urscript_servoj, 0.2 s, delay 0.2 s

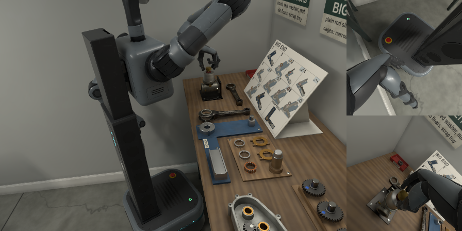R joints 124 52 -97 126 -95 80 -66, 390 -11 1025, 0 0 -100, 96 -26 0, 37, tips 16 20 124, 26 73 125, 6 74 125, -13 40 67. L joints -49 17 -18 88 29 -51 -26, -62 238 469, -75 -5 -66, -62 42 67, 96, tips 17 13 122, 29 -106 123, 6 -107 125, -18 -107 121. Torso joints 620. Base. Camera -265 -980 1501, 34 77 -54, 88 -46 -12
servoj([2.1725, 0.9072, -1.6918, 2.2029, -1.6659, 1.3911, -1.1504]) # right
rq_move(156) # right
set_thumb([0.016, 0.020, 0.124]) # right
set_index([0.026, 0.073, 0.125]) # right
set_middle([0.006, 0.074, 0.125]) # right
set_ring([-0.013, 0.040, 0.067]) # right
servoj([-0.8608, 0.2888, -0.3193, 1.5431, 0.5002, -0.8952, -0.4540]) # left
rq_move(0) # left
set_thumb([0.017, 0.013, 0.122]) # left
set_index([0.029, -0.106, 0.123]) # left
set_middle([0.006, -0.107, 0.125]) # left
set_ring([-0.018, -0.107, 0.121]) # left
set_torso([0.620])
set_base([0.000, 0.000, 0.0000])

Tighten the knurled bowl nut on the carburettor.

servoj([2.0001, 1.2640, -1.6640, 2.3170, -1.7000, 0.8968, -2.1090]) # right
rq_move(157) # right
set_ring([-0.013, 0.040, 0.066]) # right
set_base([0.000, 0.000, 0.0004])
